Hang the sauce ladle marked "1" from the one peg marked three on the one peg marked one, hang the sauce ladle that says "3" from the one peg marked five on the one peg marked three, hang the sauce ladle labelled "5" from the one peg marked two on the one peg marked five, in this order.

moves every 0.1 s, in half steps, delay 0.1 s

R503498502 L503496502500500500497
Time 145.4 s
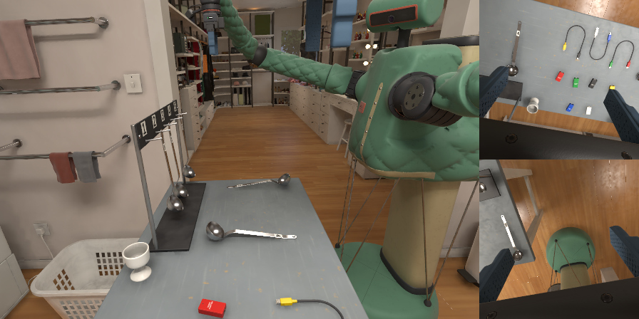C520 R478494515500600500501500600110e527493618 L530498343500600500500500400110e647484316

L502498504497504501500e495478509
L499500506490508501492e501448522
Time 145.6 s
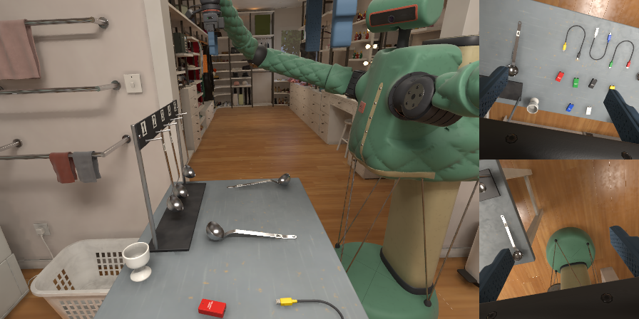C520 R478494515500600500501500600110e527493618 L530498343500600499498499400107e647483317

R502496504 L496502511484516500500e505420535
L492506516477522500494e500416539
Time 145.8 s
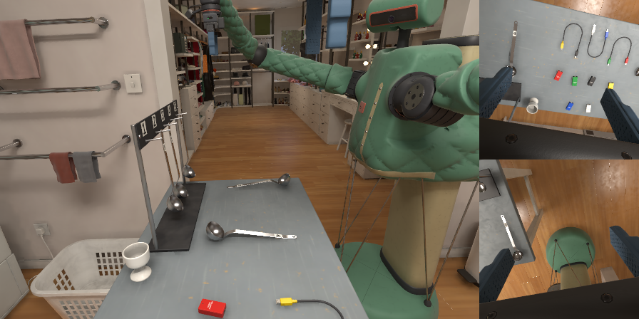C520 R478494515500600500500500600110e527493618 L529499344500600494493494400102e649475320

L490508517474526501500e489440531
L487510518474528501495
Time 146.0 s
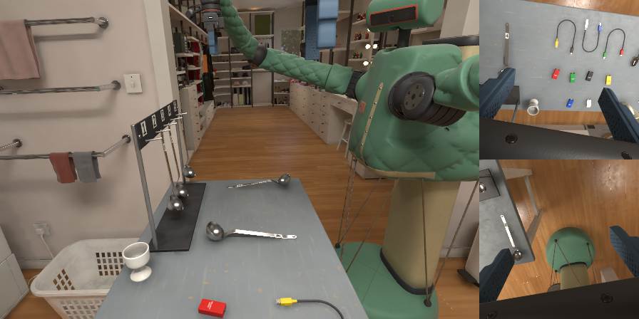C520 R478494516500600500500500600110e527493618 L528500346499599484484484403096e649468324

L485512517474528501500
L484512519472526500495
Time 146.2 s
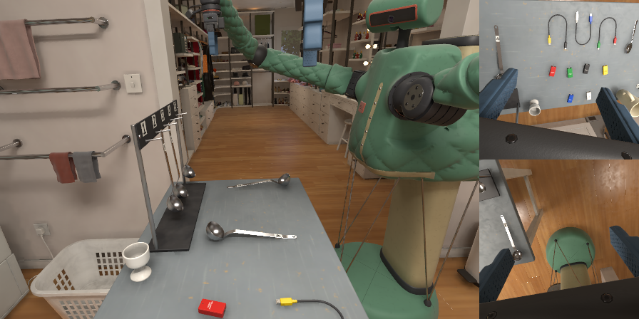C520 R477494515500600500500500600110e527493618 L526502347497597474473474407091e648466325

L484510523474526501500
L484510527474526501494
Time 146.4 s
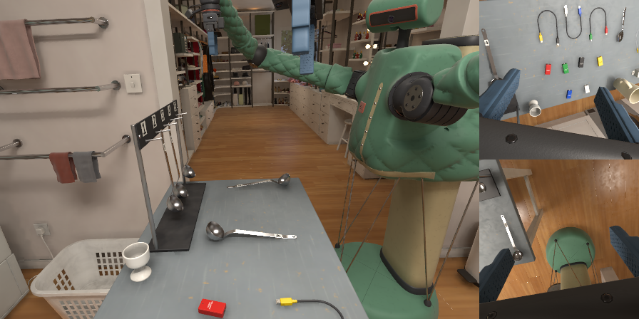C520 R477494515500600500500500600110e527493618 L524503349494594465465466413086e647463327

L483510529473528502500
L481512528471528501495
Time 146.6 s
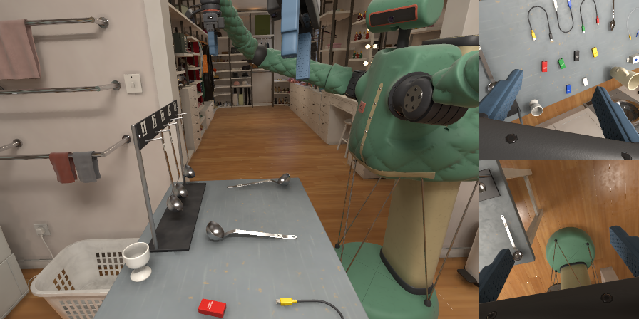C520 R478494515500600500500500600110e527493618 L521505352489590457456457421080e645460328

L481512528474526501500
L480514530474528501495
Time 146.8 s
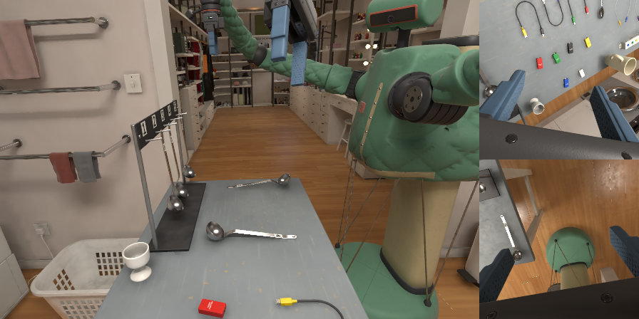C520 R478494515500600500500500600110e527493618 L519507355485585449449449430075e643457330

L477514531474528501500
L478514533472526500494
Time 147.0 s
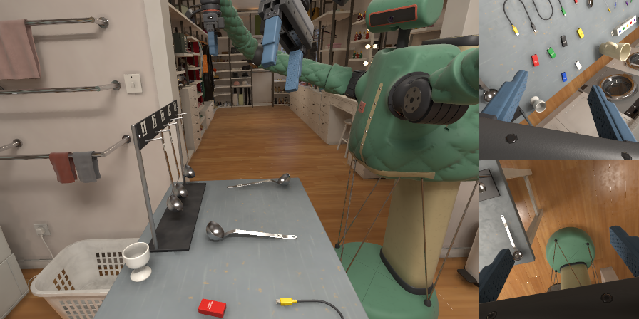C520 R477494515500600500500500600110e527493618 L516509358479580443442443441070e641455332

L477514535472526500500
L477512535474526501495
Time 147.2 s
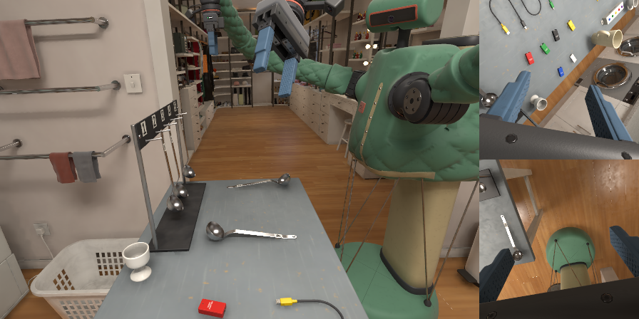C520 R477494515500600500500500600110e527493618 L514510362474573437437438453064e638451335

L477514535474528501500
L476514537474528501494
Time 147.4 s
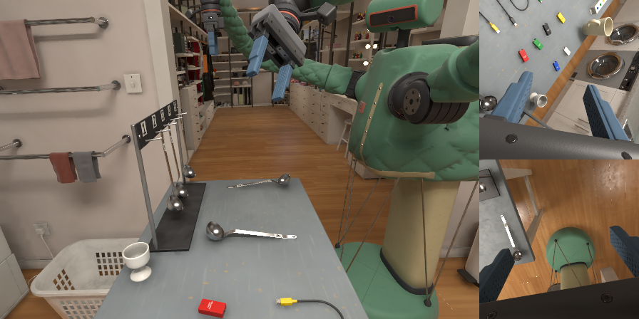C520 R477494515500600500500500600110e527493618 L511512365467567433433434467059e635449337

L476516537474528501500
L475514538474528501495
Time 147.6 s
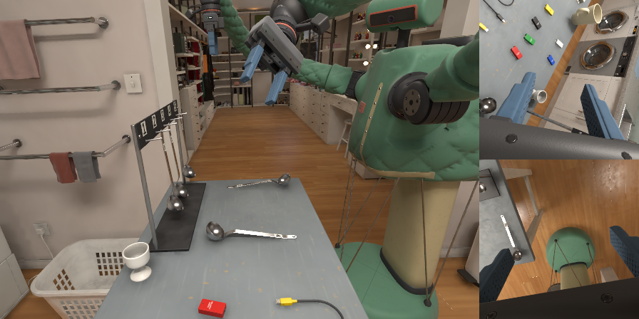C520 R478494515500600500500500600110e527493618 L508514369460560431431431480053e632446340

L475514538472528500500
L474514540472528500494
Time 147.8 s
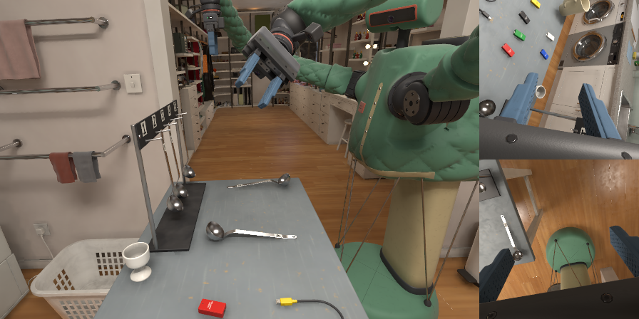C520 R478494515500600500500500600110e527493618 L505516373453553430429430495048e628443343

L474514540474526501500
L476516539474526501495e443514498
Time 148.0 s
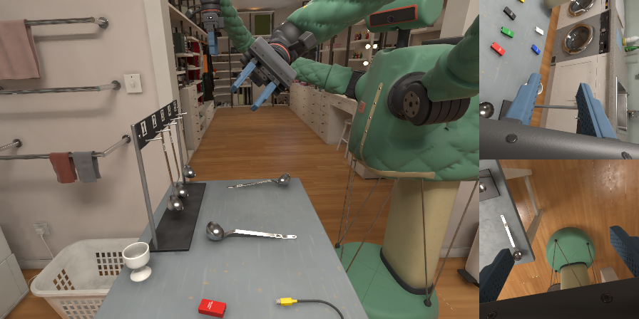C520 R477494515500600500500500600110e527493618 L502518377446546430429430509042e624441346

L475514538474528501500e442528488
L476516537474528501495e444512504
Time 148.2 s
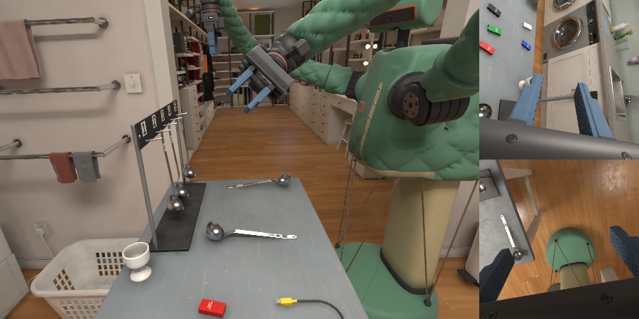C520 R477494515500600500501500600110e527493618 L499520381439539431431432523037e619444344

L475514541474528501500e443512506
L476514544474528501500e443528494
